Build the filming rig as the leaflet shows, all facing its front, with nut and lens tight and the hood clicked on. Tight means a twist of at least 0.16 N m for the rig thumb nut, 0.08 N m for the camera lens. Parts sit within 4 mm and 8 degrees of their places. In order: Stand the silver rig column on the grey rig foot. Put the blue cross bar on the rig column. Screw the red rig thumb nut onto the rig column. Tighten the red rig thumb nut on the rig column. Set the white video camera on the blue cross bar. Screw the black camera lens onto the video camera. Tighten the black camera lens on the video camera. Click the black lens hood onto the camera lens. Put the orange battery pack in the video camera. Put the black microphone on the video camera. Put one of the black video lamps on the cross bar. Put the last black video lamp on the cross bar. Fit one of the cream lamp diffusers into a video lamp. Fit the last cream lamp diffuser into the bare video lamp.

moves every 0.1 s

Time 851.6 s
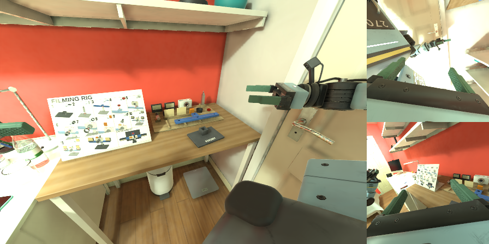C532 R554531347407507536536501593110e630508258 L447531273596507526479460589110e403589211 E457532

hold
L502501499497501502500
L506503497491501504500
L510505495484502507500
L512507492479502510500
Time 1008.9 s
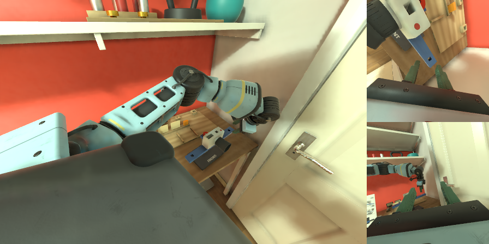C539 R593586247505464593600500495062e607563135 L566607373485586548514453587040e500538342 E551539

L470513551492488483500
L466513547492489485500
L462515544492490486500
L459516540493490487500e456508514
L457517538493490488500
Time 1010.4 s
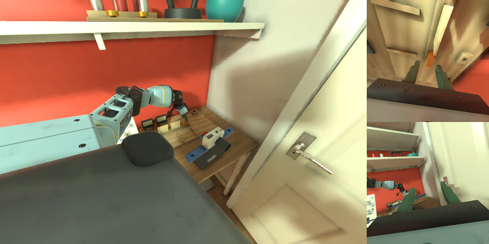C539 R593586247505464593600500495062e607563135 L504635425529594517451500587040e447559354 E551539

hold
hold
L500500500
hold
L500502500
L502509501500499500500
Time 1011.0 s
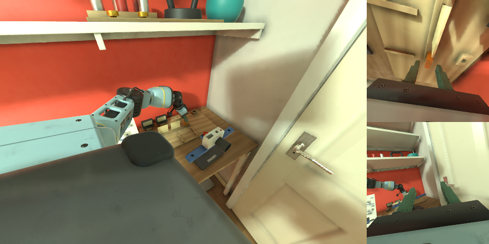C539 R593586247505464593600500495062e608563135 L503636425530594517450500587040e448560354 E551539

L504516503
L504514503
L503508502500500500460
L501503501
L500501500
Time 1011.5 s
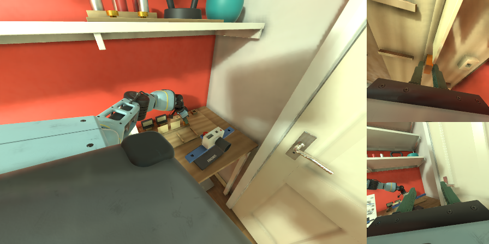C539 R593586247505464593600500495062e607563135 L505642426530594517450500586016e453564354 E551539

L500500500
hold
hold
L500498500
L500488500
L500478499
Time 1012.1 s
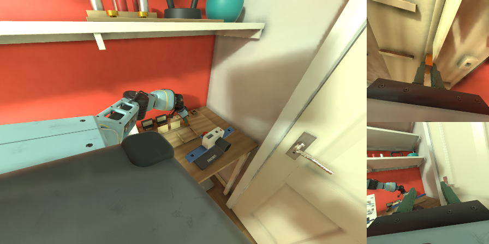C539 R593586247505464593600500495062e607563135 L504640426529594518450500586015e451562354 E551539

L499472491500500496500
L497470481500500492500
L497469470500500489500
L500469461499501487500
L503468454499501489500
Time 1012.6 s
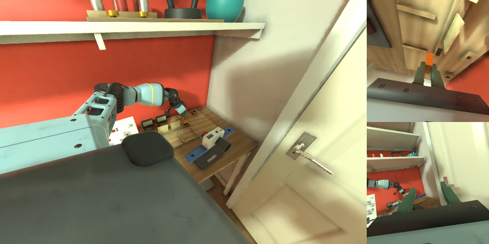C539 R593586247505464593600500495062e608563135 L504624414543588518450507587015e429554351 E551539

L506467449499500491500
L511467447499499494500
L514467447499499497500
L518468449499499499500
L521469450499498501500
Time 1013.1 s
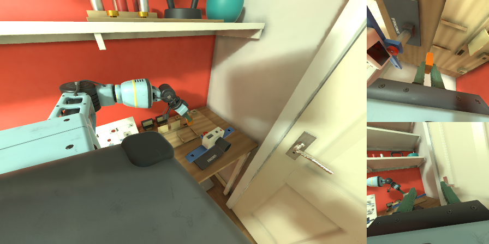C539 R593586247505464593600500495062e608563135 L510606386551584518450512586015e413549343 E551539

L524469450500497504500
L526470452500497506500e519493511
L528473455500496509500e534489517
L529476457500496512500e547486520
L527484464500496513500e552485518
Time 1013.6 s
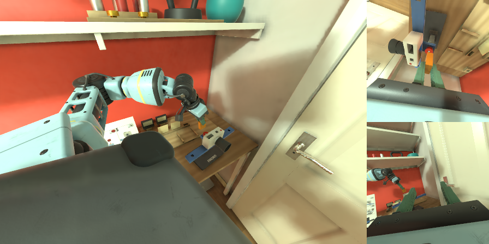C539 R593586247505464593600500495062e608563135 L524591360538590521443505582015e426545350 E551539

L524490472500496512500
L516499482500497508500
L508505491500498504500
L502505497
hold
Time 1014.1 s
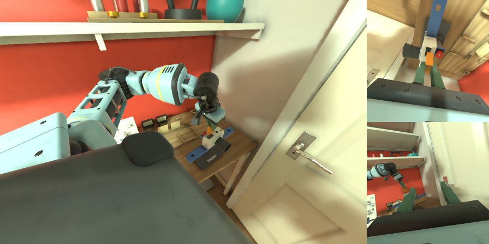C539 R593587248505464593600500495062e608563135 L532590352525594523439497579015e443542354 E551539

hold
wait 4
L500501500
L500502498501500500500
L500502497501499500500
L501502497501498499500
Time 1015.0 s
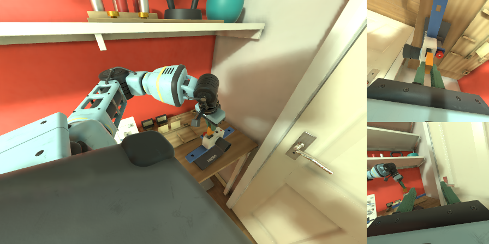C539 R593586248505464593600500495062e608563135 L532591351525594524438496579015e443542354 E551539

L501503497
L500504499501500500500
L500505500
L500505500
L500505500
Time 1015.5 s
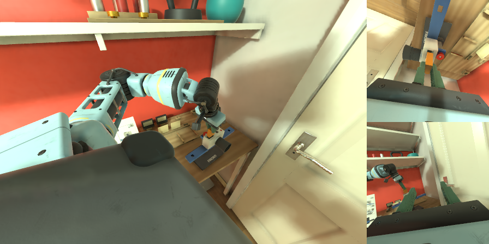C539 R593586248505464593600500495062e608563135 L532593350525593525438496578015e443543354 E551539

L499506500
L499506500
L500505501
L500505501
L500505500
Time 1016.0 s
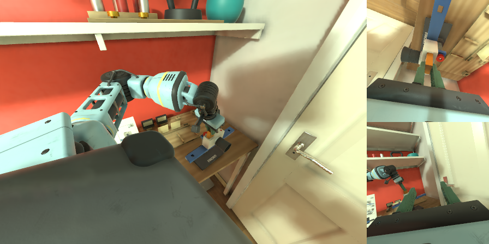C539 R593586248505464593600500495062e608563136 L532596351525593525438496578015e443544354 E551539

L500505500
L500506500
L500506500
L500505500
L500505500
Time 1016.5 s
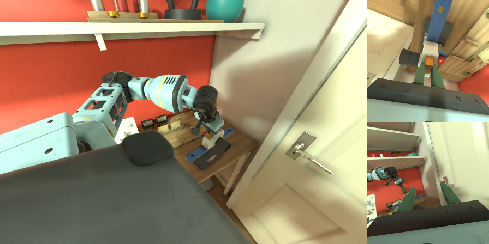C539 R593586248505464593600500495062e608563135 L532599351525593525438496578015e443545354 E551539

L499506500
L499506500
L500505500
L500504500
hold
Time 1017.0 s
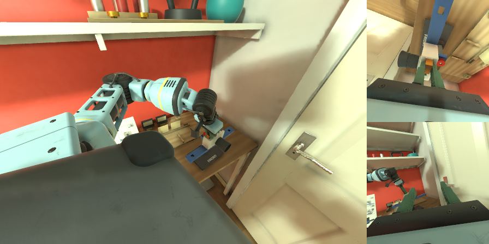C539 R593586248505464593600500495062e608563136 L532602351525593525438496578015e443546355 E551539

hold
L500500500
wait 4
L500500500500500500515
hold
hold
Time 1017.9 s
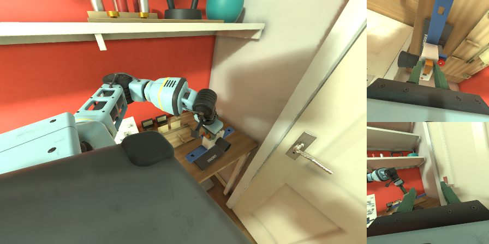C539 R593586248505464593600500495062e608563136 L532602351525593525438496578030e443546354 E551539

hold
L499495499
L496487496
L492482496499499500500
L486483499497496499500
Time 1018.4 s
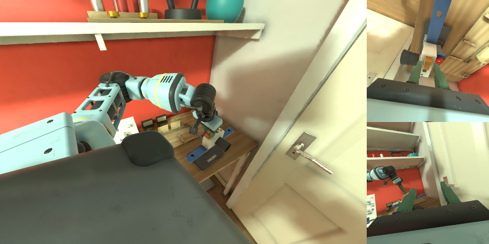C539 R593586248505464593600500495062e608563136 L530596349525594525437497577030e441545354 E551539

L479489504493491498500
L471498511488485497500
L463507518486481497514
L456513522484480497500
L453516524484480498500
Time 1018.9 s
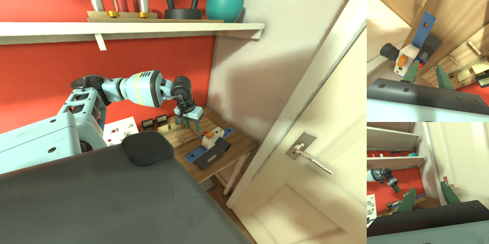C539 R593586248505464593600500495062e608563135 L510598358525596509416517552044e422547348 E551539

L454518526486481499500
L455519527487482500500
L455520527487482501500
L455521527487483501500
L454521527488483502500
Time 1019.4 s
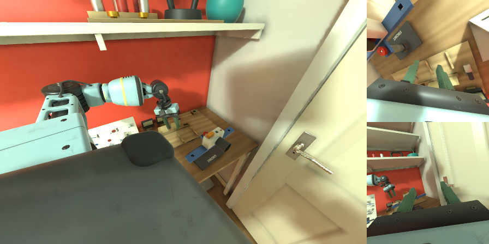C539 R593586248505464593600500495062e608563135 L485609373525597493404525514044e405548339 E551539

L455522527488483503500
L456522526487483503500
L456523526487483504500
L456524526487482505500
L458525524486481507500
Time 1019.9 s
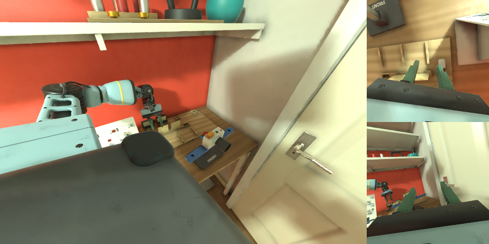C539 R593586248505464593600500495062e608563136 L460622387523595477404517476044e405549338 E551539

L462525521486480508500
L469524516488482507500
L477522511491486506500
L486518506494492504500
L494513501497497502500
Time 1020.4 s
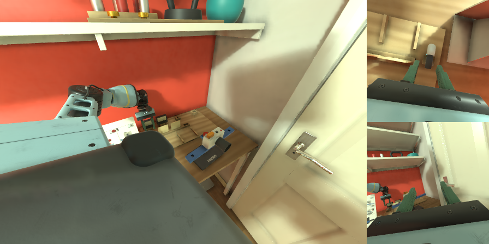C539 R593586248505464593600500495062e608563135 L447633393521591465413501451044e414553344 E551539

L498508499
hold
hold
hold
L502507496502499501500
L504515492503498502500
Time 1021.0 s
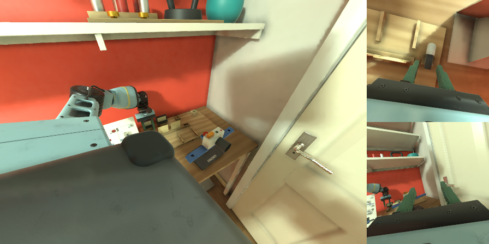C539 R593586248505464593600500495062e608563135 L447635393520591465413500451044e414554344 E551539

L505518491503499501500
L504517492
L502513495
L502508497500500500460
L501503499500500500460
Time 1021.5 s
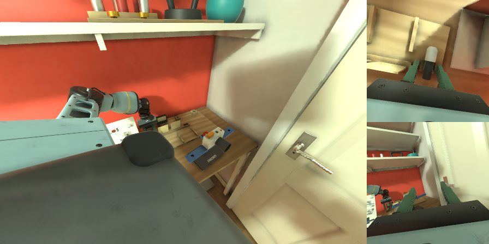C539 R593586248505464593600500495062e608563135 L449644389519593468414501449041e413555344 E551539

L500501499500500500460
L500500500500500500473
hold
hold
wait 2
L501498500
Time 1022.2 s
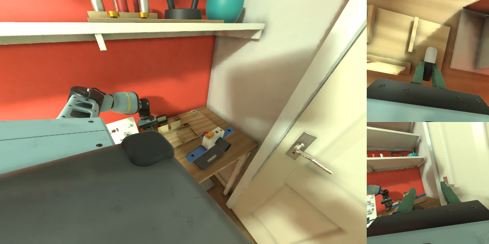C539 R593586248505464593600500495062e608563136 L449644389519593468414501449019e414555344 E551539

L501489500
L502479500
L508471498500499500500
L516468495500499500500
L530467492500498499500
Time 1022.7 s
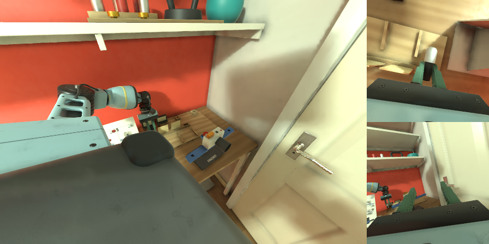C539 R593586248505464593600500495062e608563136 L454631387520593469414501448019e410551341 E551539

L543467489499497499500
L550468487
L552470485499498500500
L552473484500498500500
L553474483500498500500
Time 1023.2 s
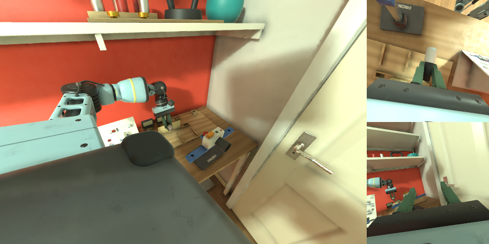C539 R593586248505464593600500495062e608563136 L482614380522593470417501445019e413550344 E551539

L554474483500498500500
L554475482499498500500e526497513
L554476482
L554476482500498499500
L554477481500498500500
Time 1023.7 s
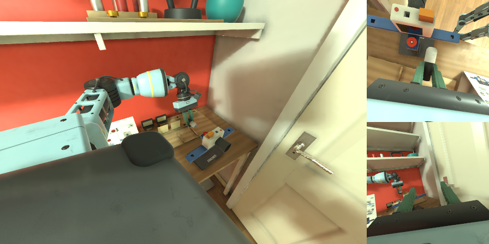C539 R593586247505464593600500495062e608563135 L512600369523593470419501441019e428549351 E551539

L553479480500498500500
L552481480500498500500
L550483481500498500500
L543489483500498501500
L532496487
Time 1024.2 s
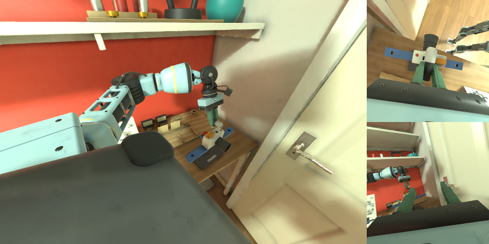C539 R593586247505464593600500495062e607563135 L538592359522593471421500439019e450547355 E551539

L519502493500499500500e516497500
L508505497
L502503499
hold
hold
hold
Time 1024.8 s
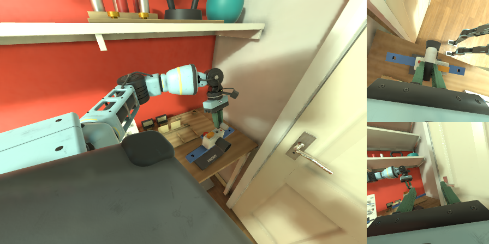C539 R593587248505464593600500495062e608563136 L542593358523593471421500438019e455547355 E551539

L500500500
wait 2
L500501500
L500502499502499501500
L500502498
L500502498502499501500
L500503499502499501500
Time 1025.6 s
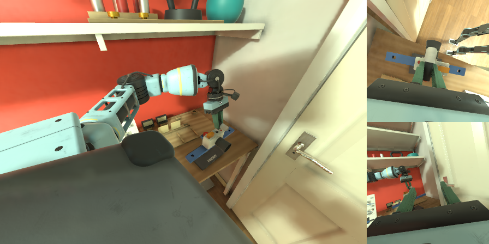C539 R593587248505464593600500495062e608563136 L542594358522594474422500437019e455547355 E551539

L500504500
L500504500
L500505500
L500505500
L500505500
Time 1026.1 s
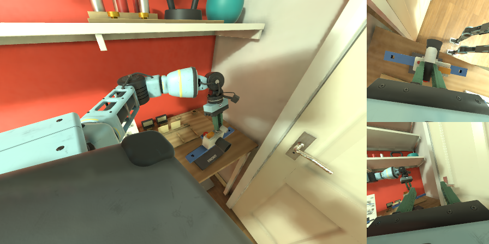C539 R593587248505464593600500495062e608563136 L542597357521594475422501437019e455548355 E551539

L499505500
L499505500
L500505501
L500505500
L500505500
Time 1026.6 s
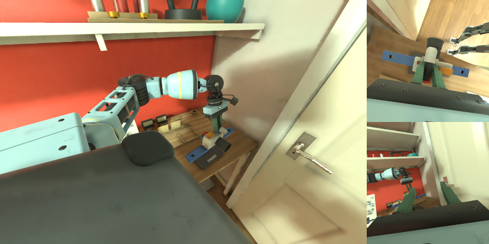C539 R593587248505464593600500495062e608563136 L542600358521594475422501437019e455549355 E551539

L500504500
L500503501
hold
L499502500
hold
hold
L500500500500500500500
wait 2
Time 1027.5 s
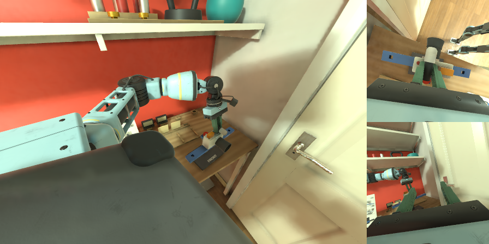C539 R593587248505464593600500495062e608563136 L542601358522594475422501437019e455549355 E551539

hold
L500500500500500500510
hold
hold
hold
L499497501
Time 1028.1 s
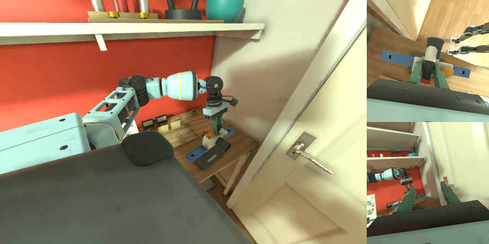C539 R593587248505464593600500495062e608563136 L542601358522594475422501437029e455549355 E551539

L497488504
L495480506
L493478507501502500500
L489483509502506500500
L483490513504512500500
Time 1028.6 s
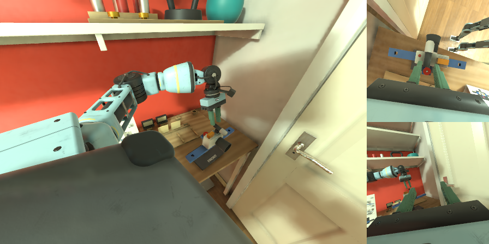C539 R593587248505464593600500495062e608563136 L538591362521595476418503442029e452546355 E551539

L477497516507519500540
L473501517509524499540
L471504518509528499540
L469507519508529500540
L467508520508529501535
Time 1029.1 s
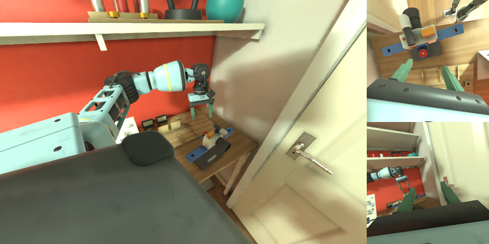C539 R593587248505464593600500495062e608563136 L522593372511598483401509488082e445546355 E551539

L466509521508530501500
L464510521508530501500
L463512521507530501500
L462512522506530502500
L461512522506530502500
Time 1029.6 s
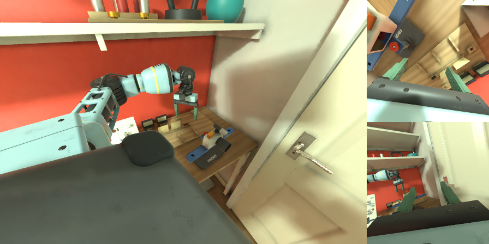C539 R593587248505464593600500495062e608563136 L502599384502600493411505545095e434548352 E551539

L460513522505530502500
L460513521504530503500
L461513521504530503500
L462513521504531503500
L462514520503531504500
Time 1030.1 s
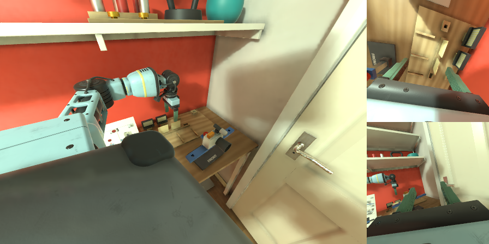C539 R593587248505464593600500495062e608563136 L480606395494600501450496587095e422549348 E551539

L462514518503530504500
L463513518503530504500
L465512517502530504500
L467512516502530505500
L469513515501530505500
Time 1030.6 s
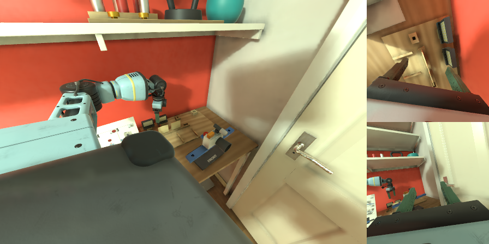C539 R593587248505464593600500495062e608563136 L460614405489599510506490599095e414550344 E551539

L470513515501530505500
L472512513501530506500
L473511512501530506500
L476512511501530506500
L479512510500530506500
